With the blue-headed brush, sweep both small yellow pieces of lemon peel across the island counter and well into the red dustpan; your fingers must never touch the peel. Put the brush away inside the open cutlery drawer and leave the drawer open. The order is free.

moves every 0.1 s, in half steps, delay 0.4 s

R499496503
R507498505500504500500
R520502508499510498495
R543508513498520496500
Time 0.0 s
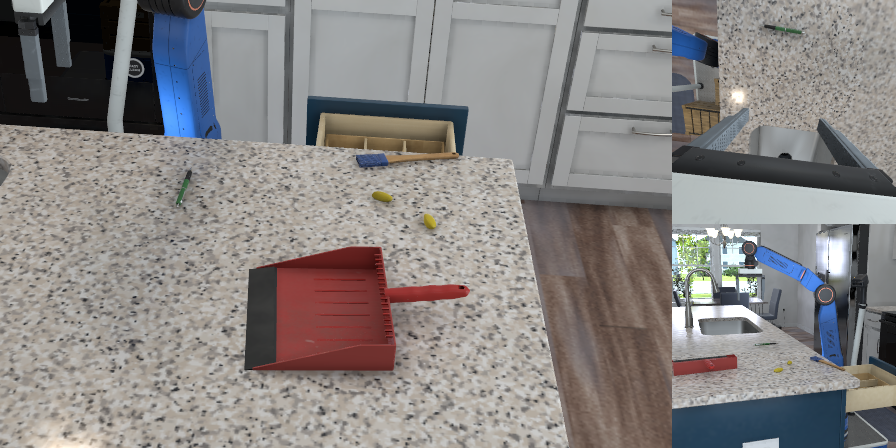C534 R389678617499600500495500400128

R564512518500530496495
R579516521499536494500
R585518523499538494496
R587516524497540495500
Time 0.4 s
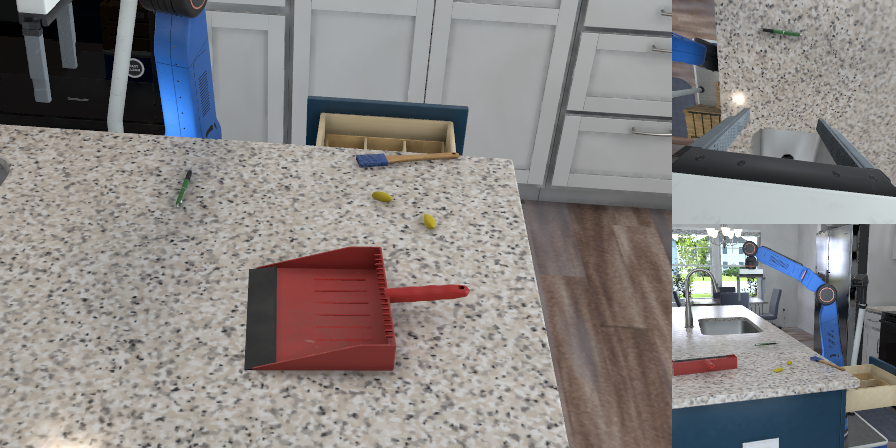C534 R392679618500600500490500400123

R588516521496540493496
R588518521496540493500
R588518521496540493496
R589516523496540493500
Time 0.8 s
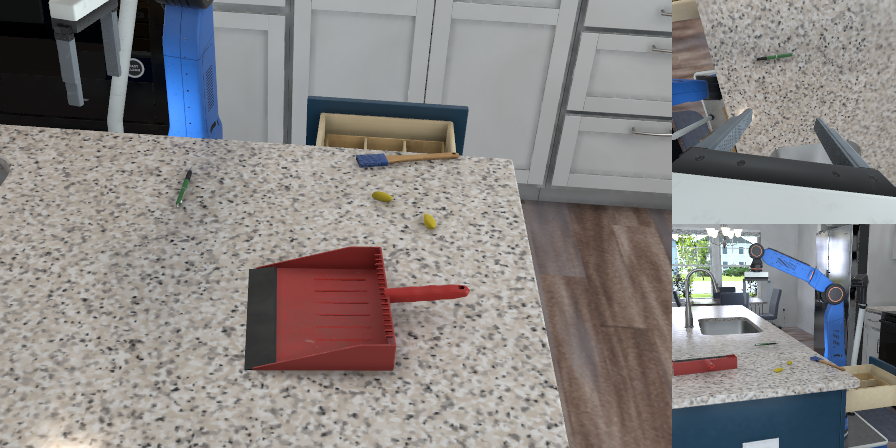C534 R409683623503600499465500406115

R586516522496540493496
R586518522496540493500
R586518522494540494497
R586516522494540494500
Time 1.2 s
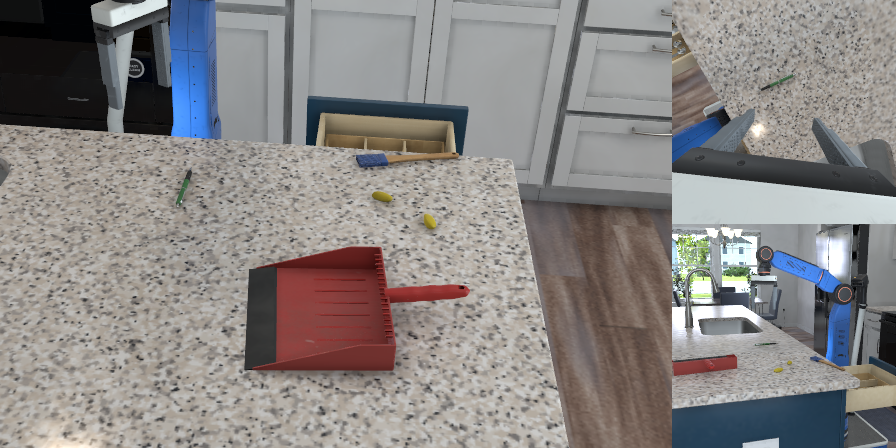C534 R427687627505600495440499420107

R585516520494540494496
R587516519495540496500
R585518520495540496496
R585516520494538497500
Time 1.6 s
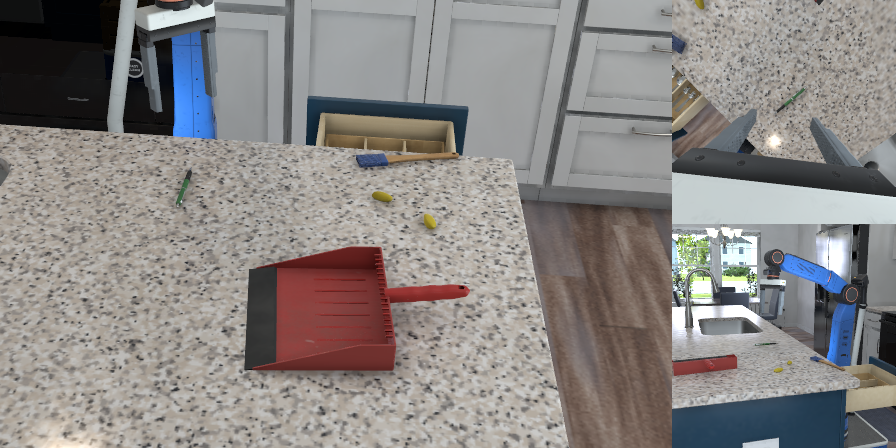C534 R445692631506599490419499441100

R585518520494538497496
R585518520494540497500
R585518520495540496496
R585516520495540496500
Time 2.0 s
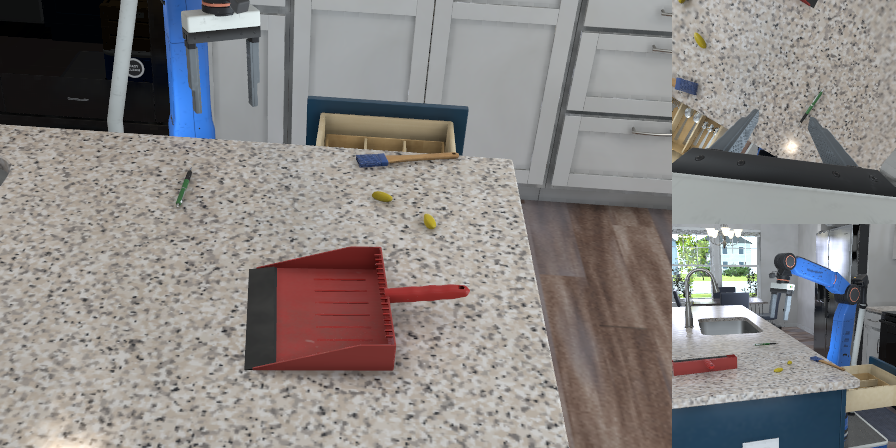C534 R463696636504599485406499466092

R585518520494540497496
R585518520495540498500
R585518520496540500497
R585516519496540500500
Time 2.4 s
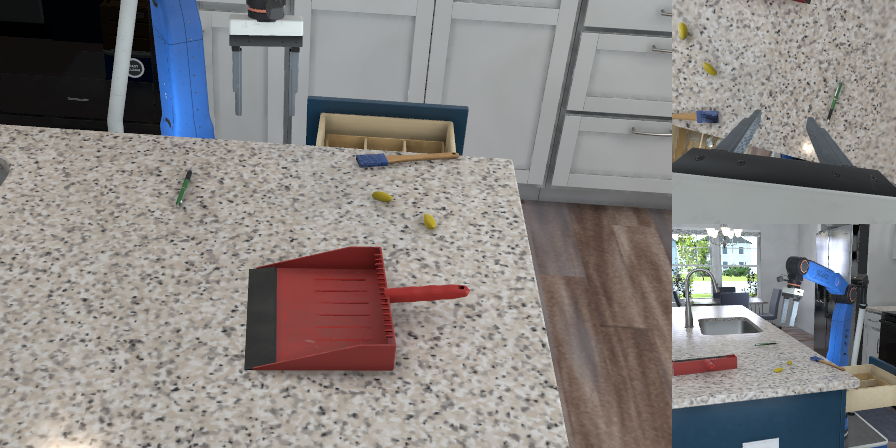C534 R481700640500598480400499494084

R585518520496538500496
R584518521496538500500
R584518521496540500496
R584516521496540500500
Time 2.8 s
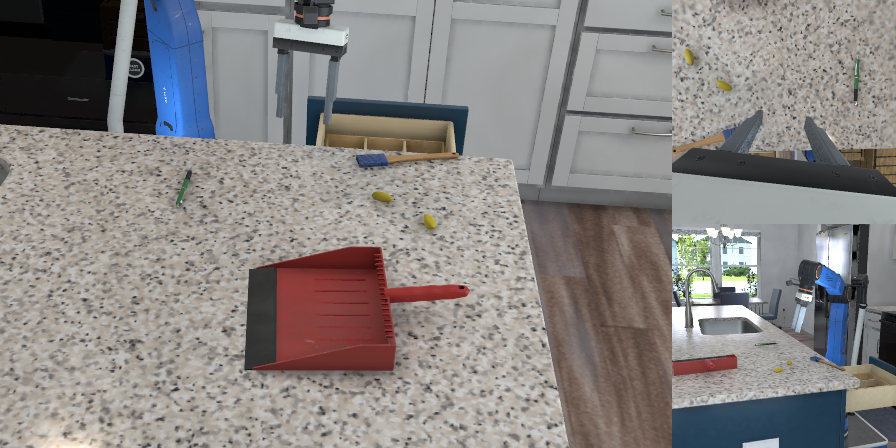C534 R499705645494597477403499523077

R585518523496540502496
R583518524496540502500
R583518524496540502496
R583516524496540502500
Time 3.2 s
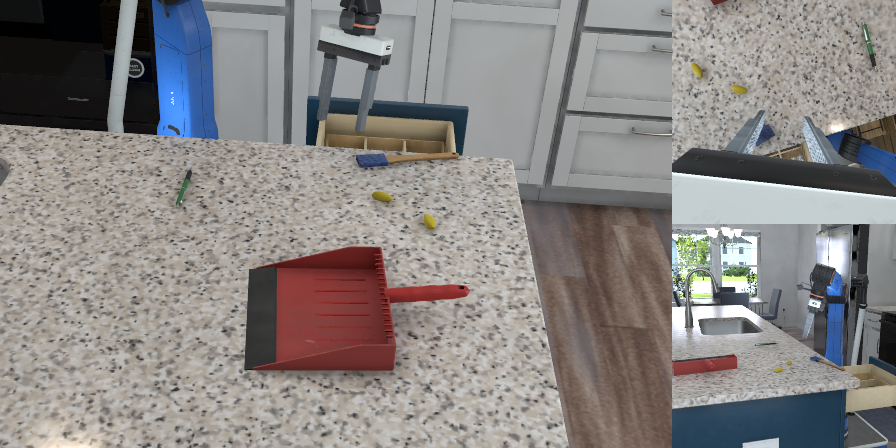C534 R516709650486596476413500549069

R585518523497540504497
R583518524497540504500
R584518526497540504496
R581520525497538504500
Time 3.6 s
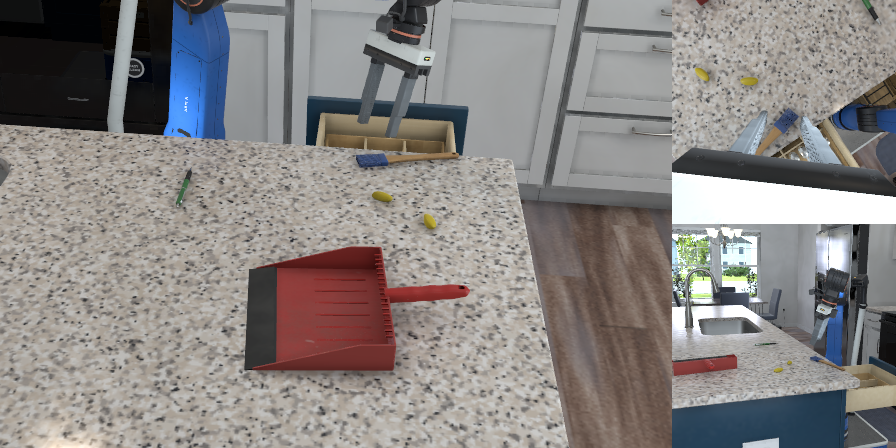C534 R534713655477595478431500572061

R579524526498536505500
R560530520500530504500
R536536513501518502500
R512526505500508500500
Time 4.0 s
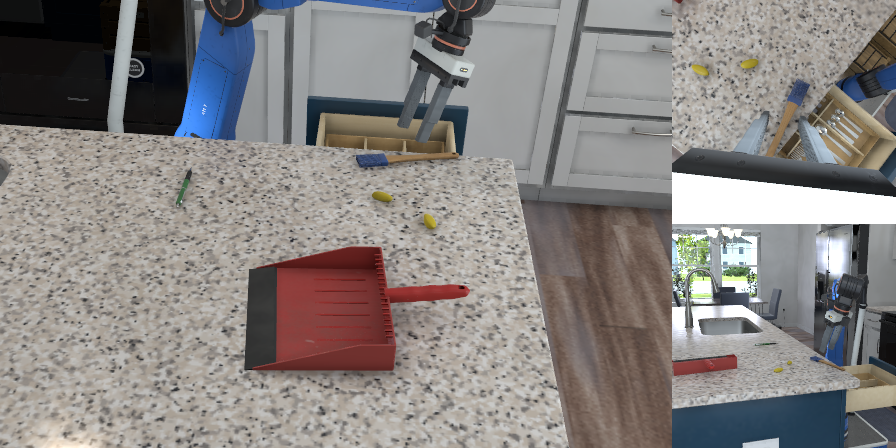C534 R551718660469594483454501589054

R502510504
R499500503
hold
hold
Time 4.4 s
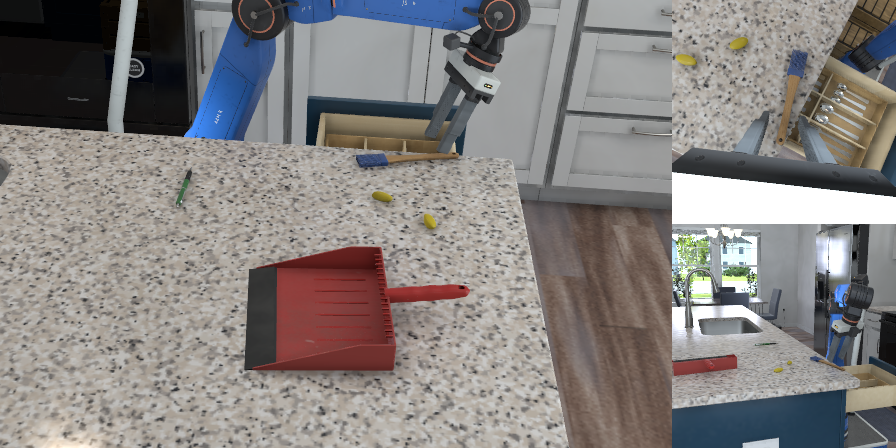C534 R562725663464593489471500596054

hold
R496494502
R496492502
R497490504
R497492504
hold
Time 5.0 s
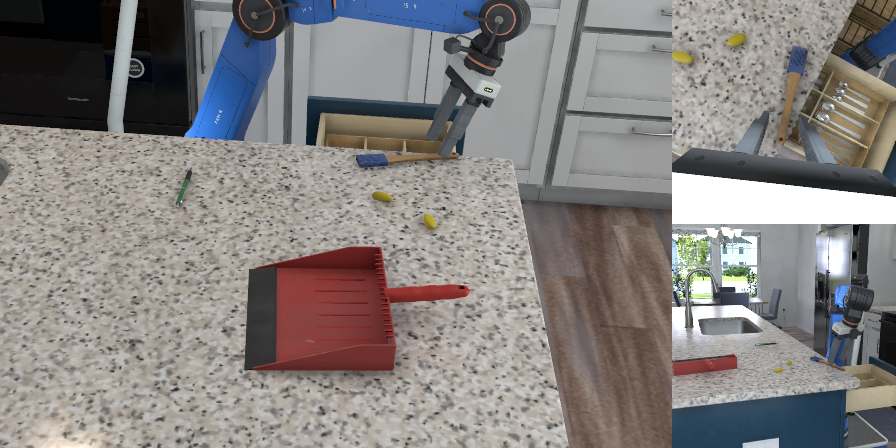C534 R563726663464593489471500596054

hold
R497510504500500500492
R498522505500500500483
R498530505
R498526505
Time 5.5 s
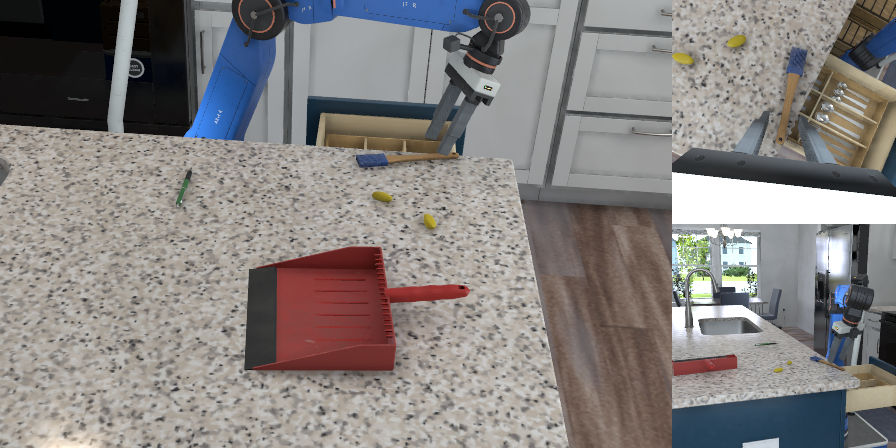C534 R562725663464593489471500596054

R497516504
hold
hold
R499498503499500498463
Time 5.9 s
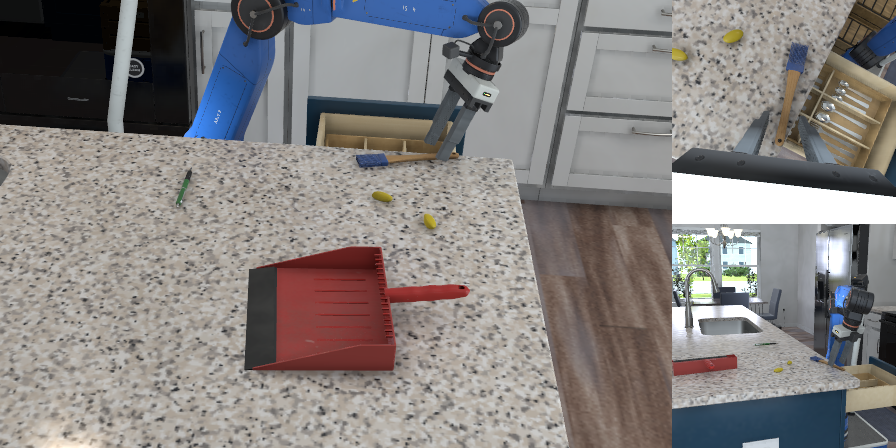C534 R562730664464593489471500596054

hold
R499498503500500500500
hold
hold
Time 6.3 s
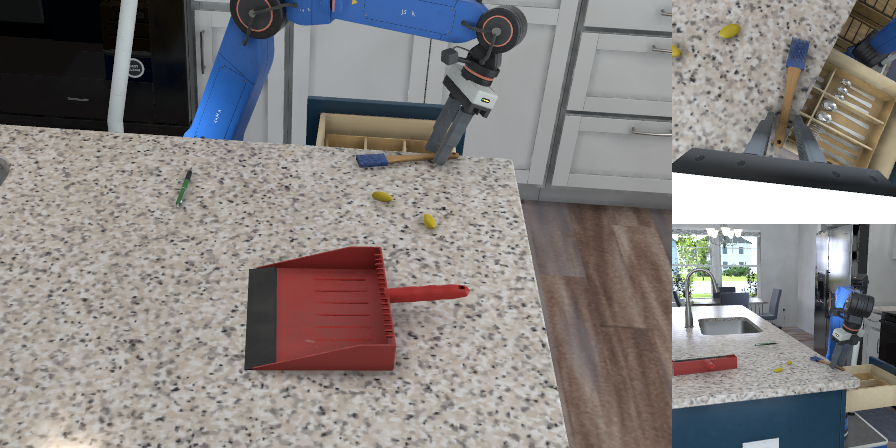C534 R562732664464593489471500596037

hold
R501484497
R507468492501500497500
R521456475502498490500
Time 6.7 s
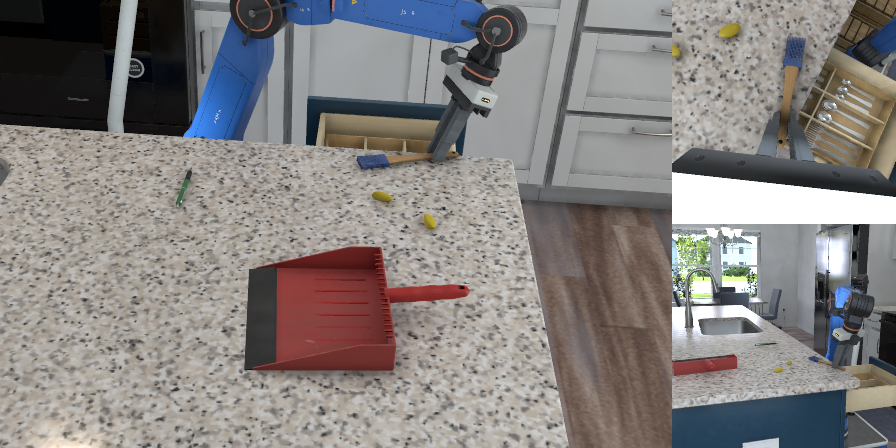C534 R562732664464593489471500596016

R538452457503496485500
R552456441506494481500
R561462431507494478500
R559466432507494478500
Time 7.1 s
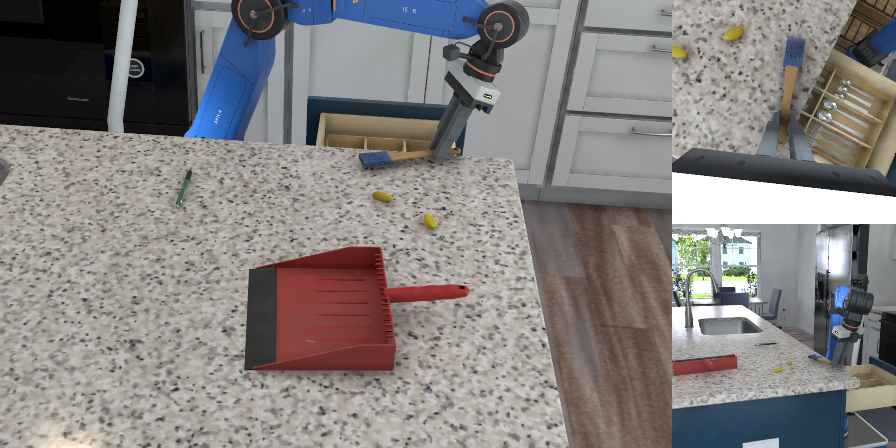C534 R564728663466593489471500596016

R554468440505494479500
R544476454503496485500
R529480469502498490500
R514488484502498495500
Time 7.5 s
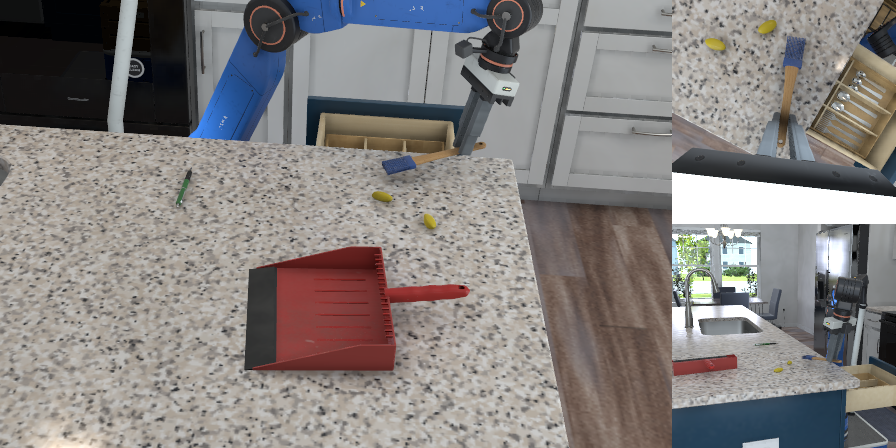C534 R575720651479598493467500595016

hold
hold
hold
hold
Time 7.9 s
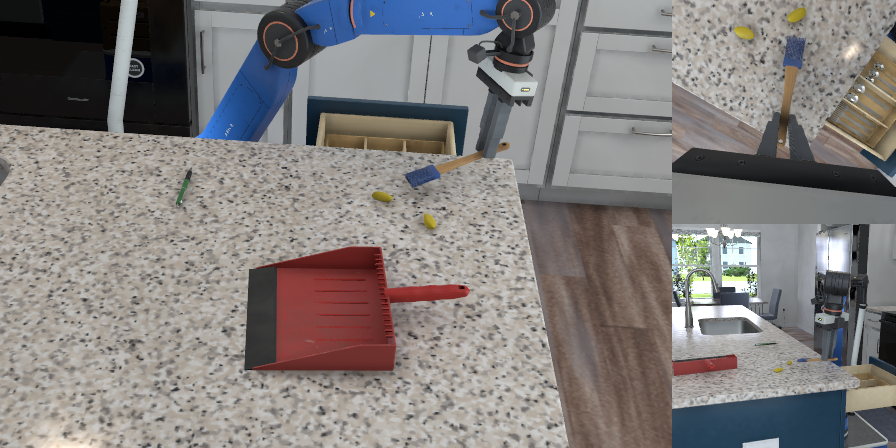C534 R584716642488599496465500594016

hold
R500496504
hold
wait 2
R482508500
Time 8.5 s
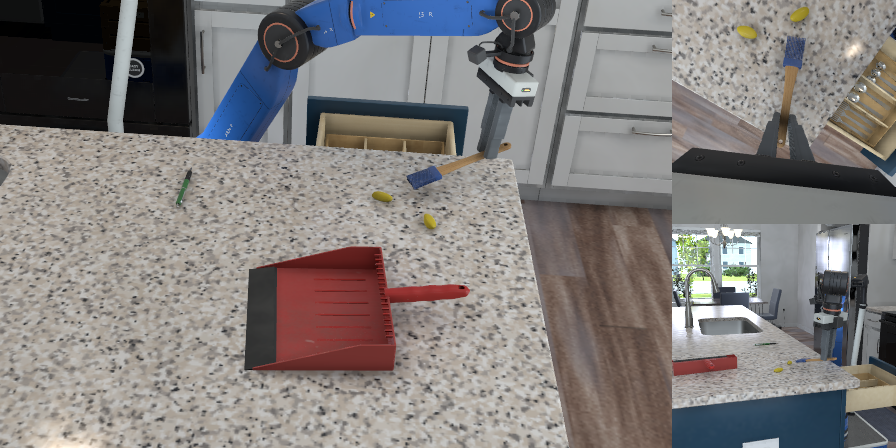C534 R584716641489599496465500594016

R468518499
R454518495
R447514490
R436506486498498501500
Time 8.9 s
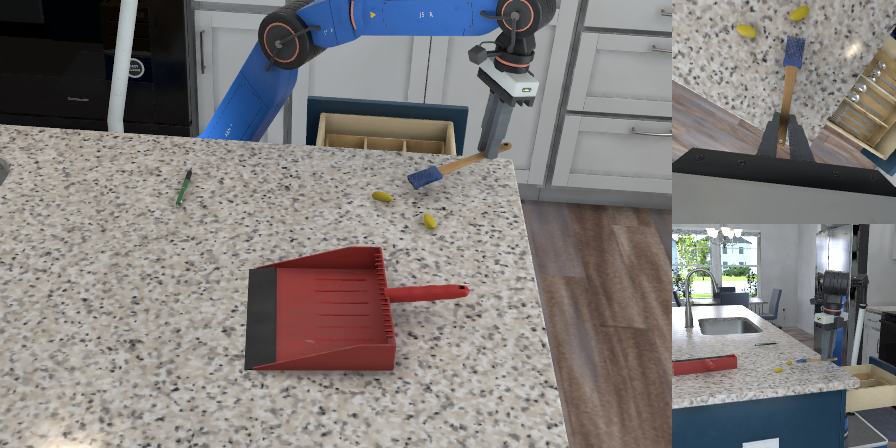C534 R584717642489599496464500593016

R426498485498496501500
R415494484498492501500
R406494480500490500500
R400494478500490500500
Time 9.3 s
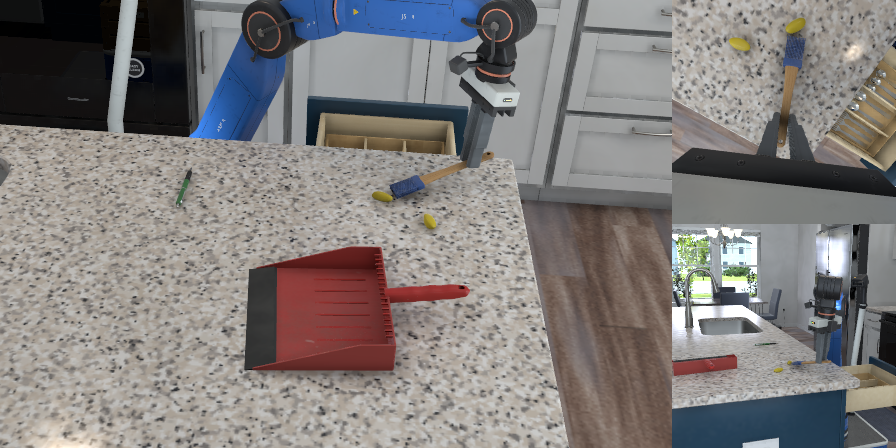C534 R574721639489599496464500593016

R399494476500490500500
R401494476498490501500
R402496473498492501500
R404496472498492501500
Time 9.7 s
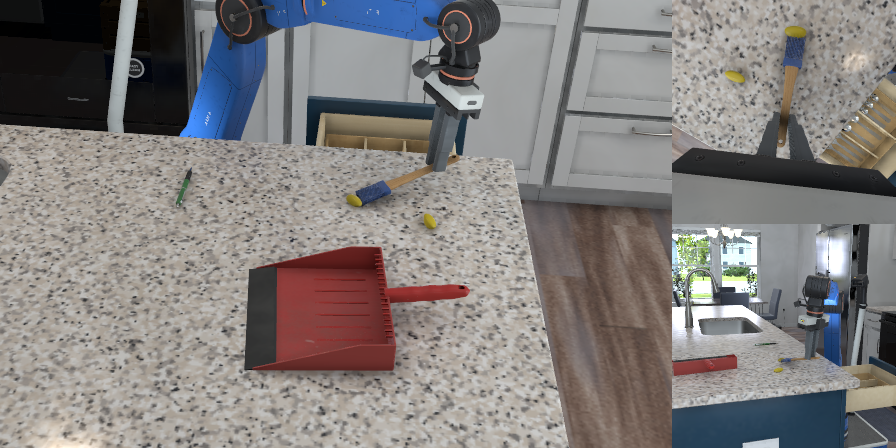C534 R557721635489599495459500591016

R403494470499490503500
R403494467499490503500
R404496465498490501500
R404494465498490501500
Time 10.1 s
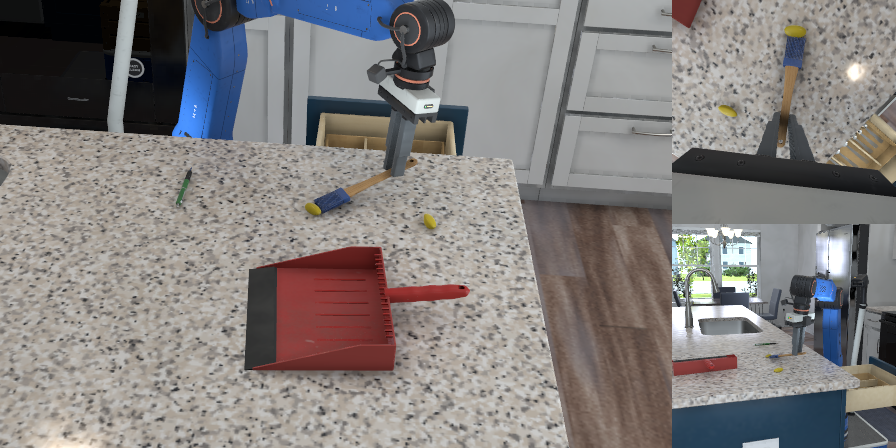C534 R537721629490599495453500588016

R408496467498490501500
R417496480499484503500
R429496499499476503500
R439494514498468501500
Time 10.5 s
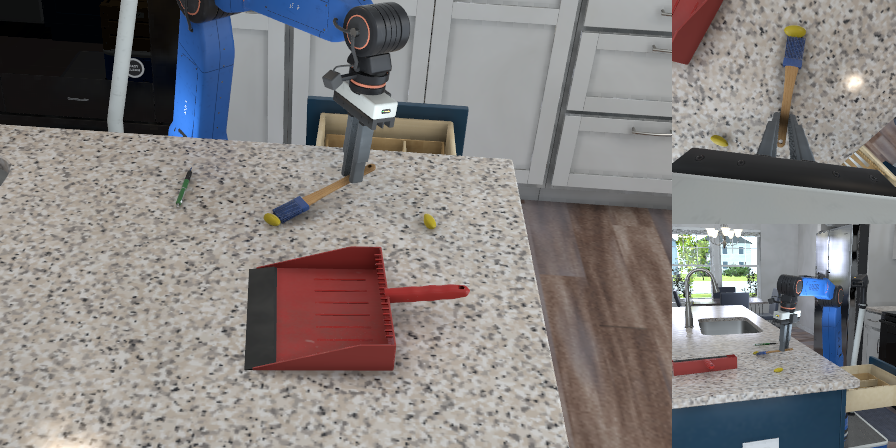C534 R518721621491599494447500585016

R442494519498466501500
R445496520500466500500
R445496516500466500500
R443494512500466500500
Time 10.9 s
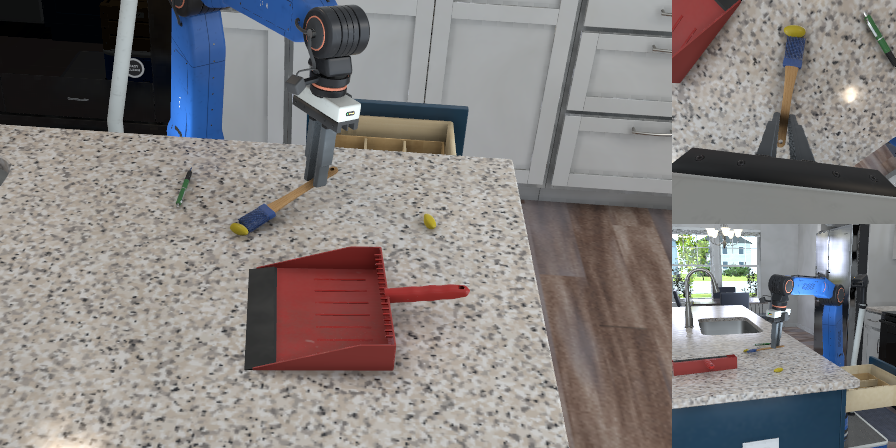C534 R502722618491599492436500577016

R442496510498466501500
R442496506499466503500
R443496503499466503500
R444496496500466500500
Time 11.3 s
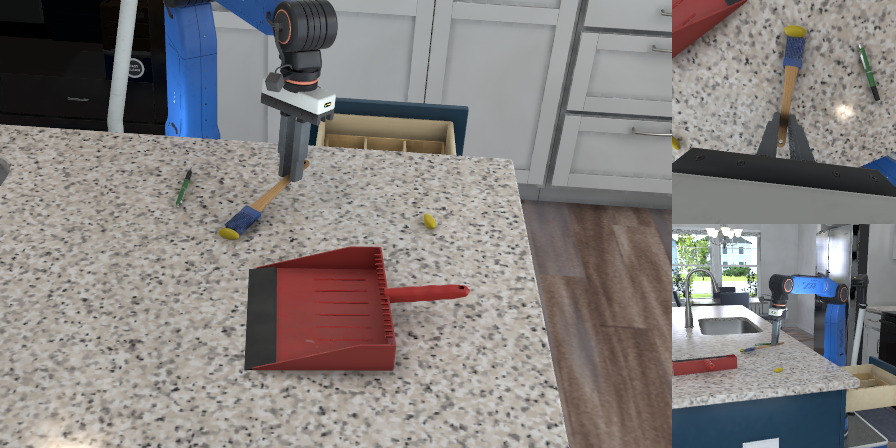C534 R490721620494599490419501558016

R443496494500466500500
R443496491498466501500
R448494491498468501500
R465494494498480501500
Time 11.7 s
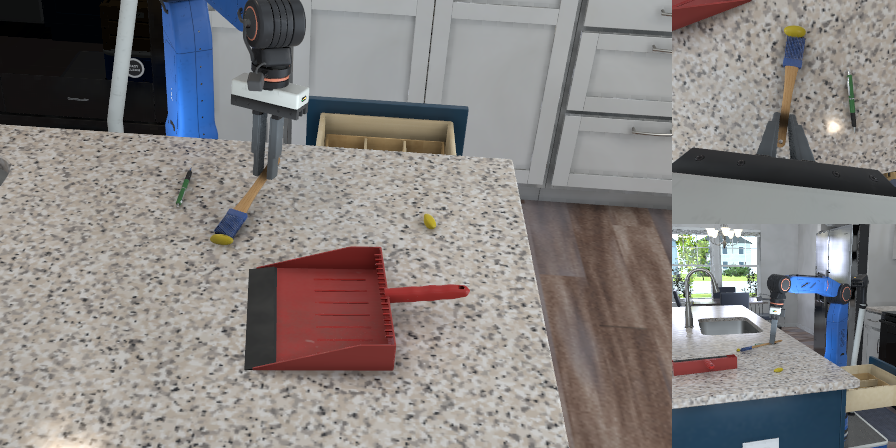C534 R479721621496599489407500537016

R485496497499492503500
hold
hold
hold
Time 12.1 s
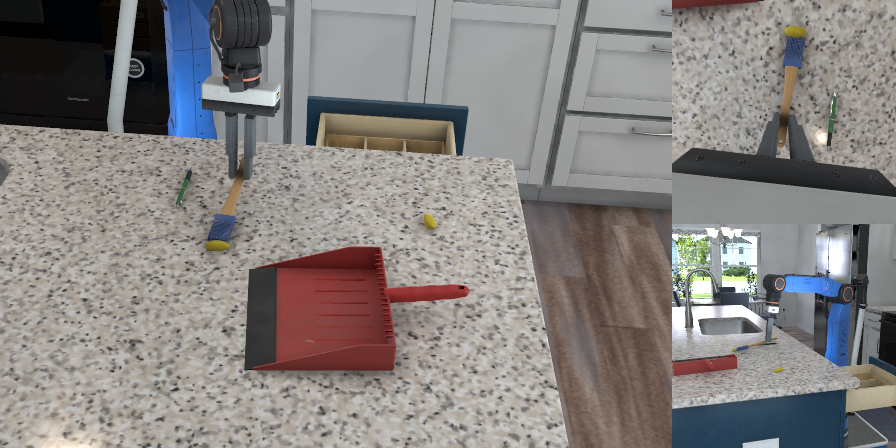C534 R468721619499599488401501514016

hold
hold
R497496499
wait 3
R477496494499486498500
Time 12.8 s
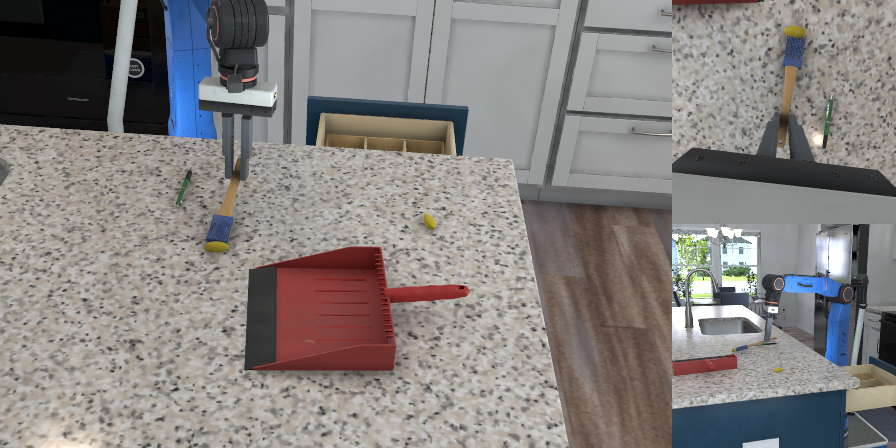C534 R468721618498599488401500513016

R458496484499472498500
R448496478500466500500
R448496475499466503500
R449496473498466501500
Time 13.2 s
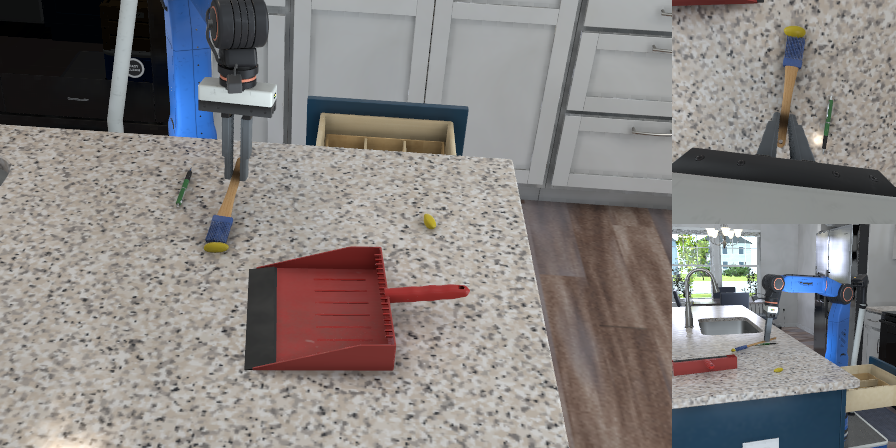C534 R467721618498599488401500512016

R453494471498466501500
R455496467498466501500
R458496463498466501500
R459496461500466500500
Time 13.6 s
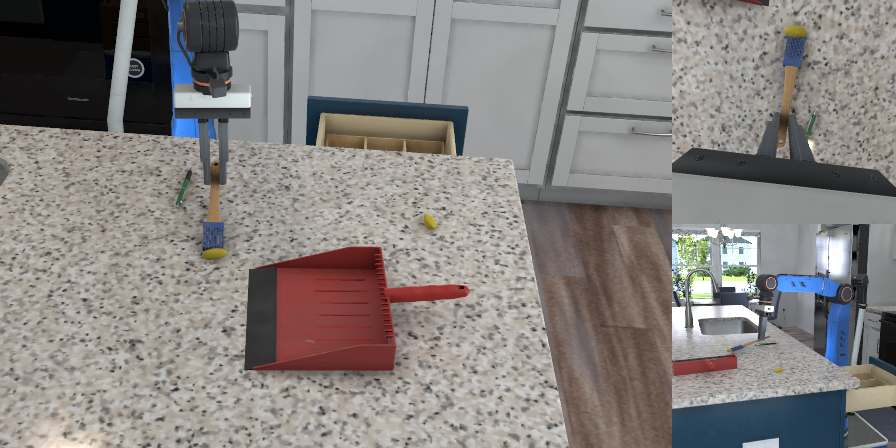C534 R457721612502599488401500488016

R462496459500466500500
R466496457498466501500
R469496458498468501500
R473496458498470501500
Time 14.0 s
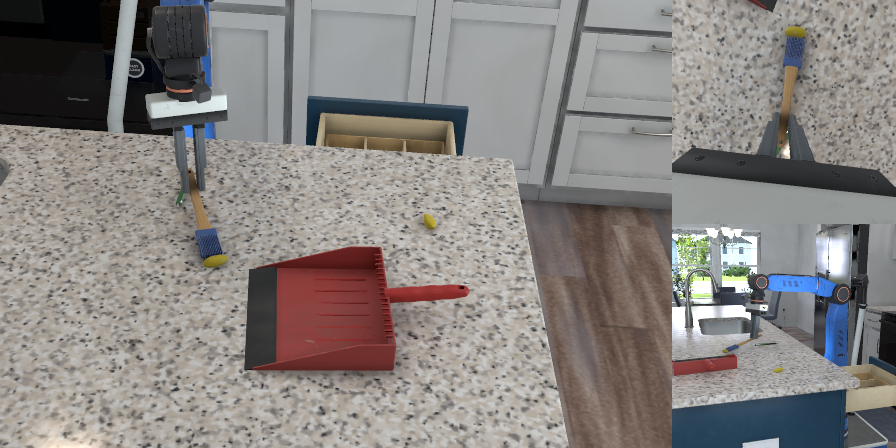C534 R449721605505599489407501464016

R476496459498470501500
R481496460498472501500
R483496459500472500500
R485496458500472500500
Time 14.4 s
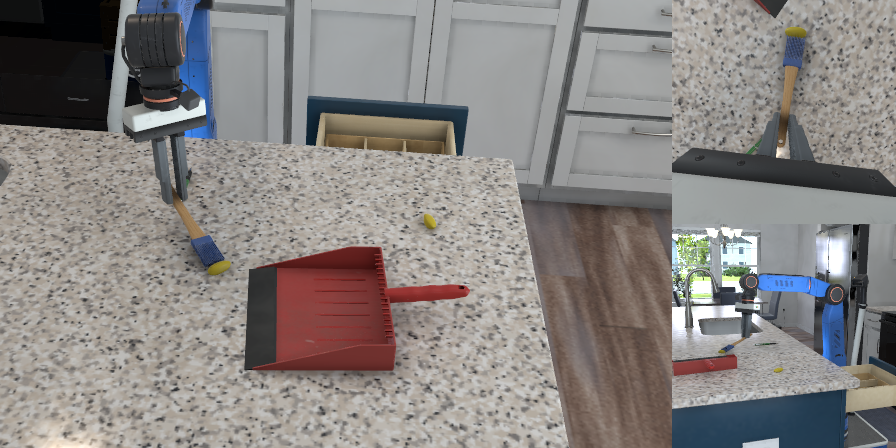C534 R442721596508599490418501443016

R486496457498472501500
R489496458498472501500
R491496457500472500500
R493496456499472498500
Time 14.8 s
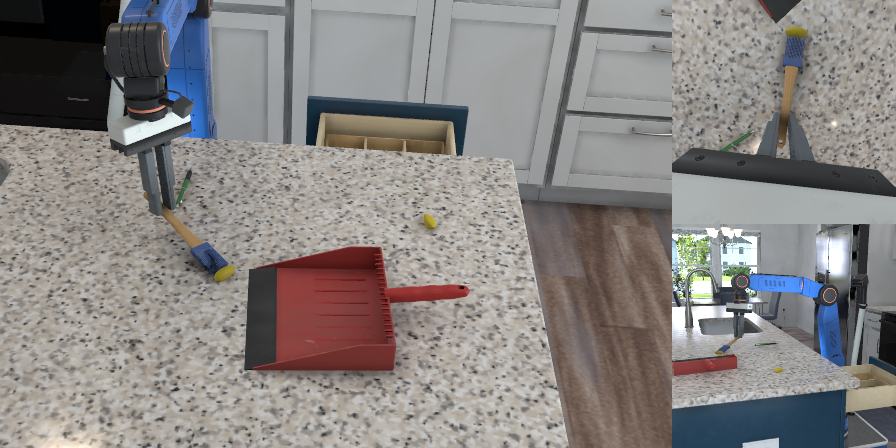C534 R439721587509599492432500427016

R495496457499474498500
R498496458498474501500
R504496457498474501500
R526492459500480500500
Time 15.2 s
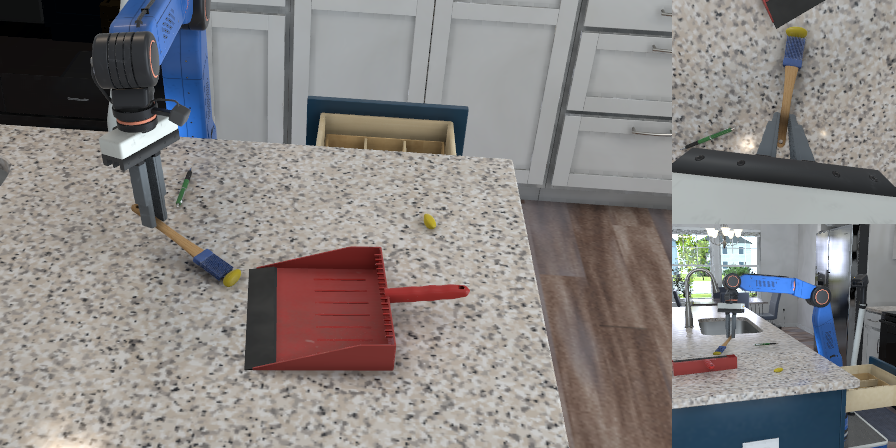C534 R437721577510599494448500415016

R548490466499488498500
R567490469
R577490470
R585494468
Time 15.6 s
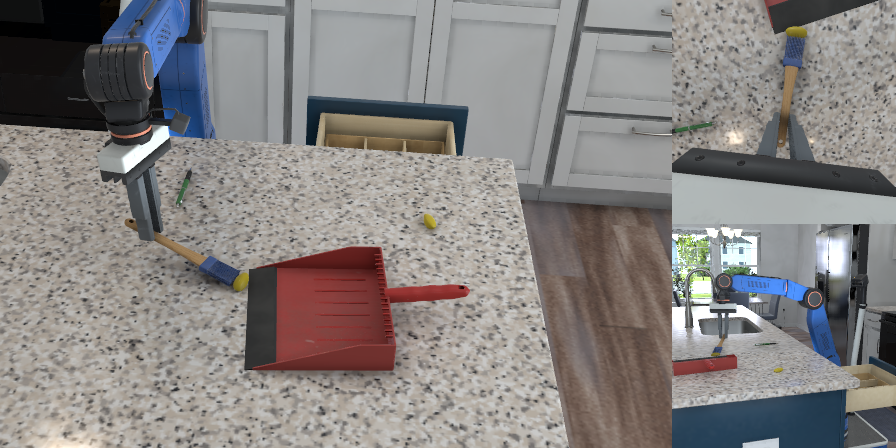C534 R438721568511599496464500407016

R589496467
R590496466
R587494468
R573494475
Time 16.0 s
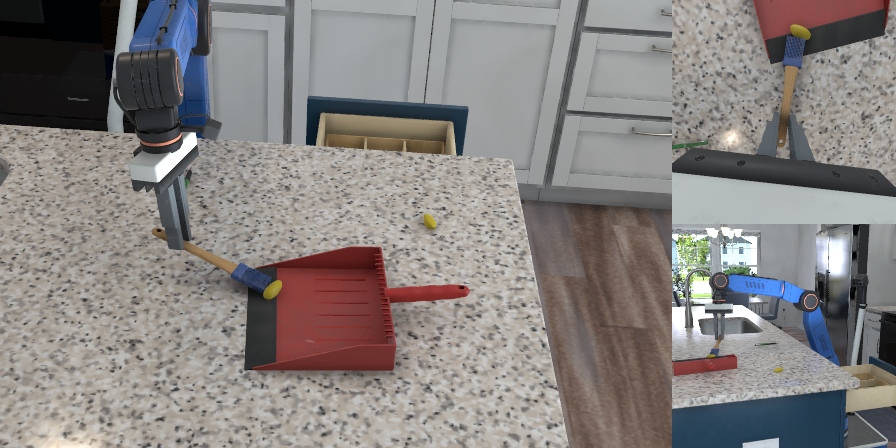C534 R453720562511599496467500405016

R551496482
R526496493
R508496498
hold
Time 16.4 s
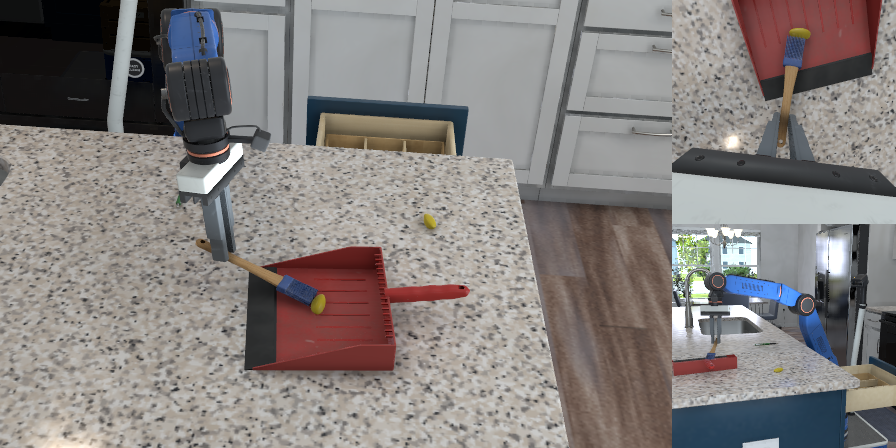C534 R471720555511599496467500405016

R498496501500500500500
R495494503
R484484508
R473470514500502500500
